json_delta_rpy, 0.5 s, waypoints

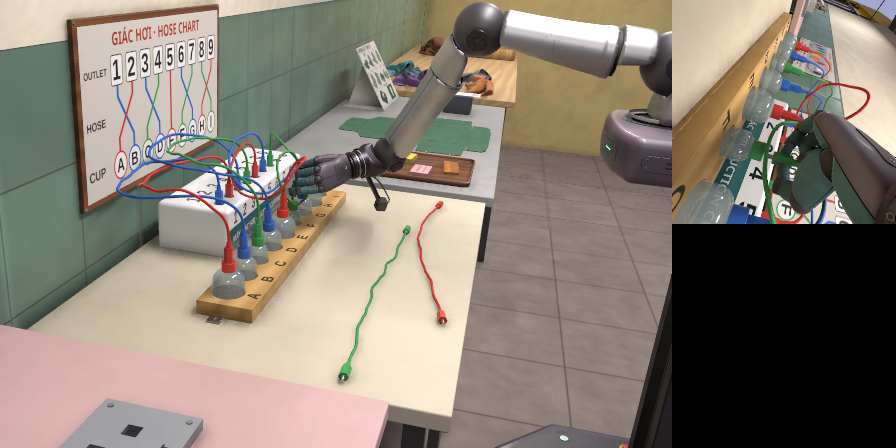R 766 12 101, 94 2 -33, 1 99 11, 2, tips 16 33 107, 19 55 109, 6 46 62, -10 43 56, -22 42 51. Base. Camera 368 1385 566, 19 -92 -35, -97 -23 6

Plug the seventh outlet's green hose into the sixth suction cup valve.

{"arm": {"position": {"x": 0.4, "y": 2.8, "z": -5.5}, "rotation": {"roll": 0.4, "pitch": 6.4, "yaw": -2.5}, "grip": 0.00, "thumb": {"thumb_x": 3.0, "thumb_y": 11.0, "thumb_z": -6.0}, "index": {"index_x": 3.0, "index_y": -13.0, "index_z": -7.0}, "middle": {"middle_x": 0.0, "middle_y": 0.0, "middle_z": -1.0}, "ring": {"ring_x": -0.1, "ring_y": 0.1, "ring_z": -0.4}, "little": {"little_x": 0.1, "little_y": 0.8, "little_z": -0.8}}}
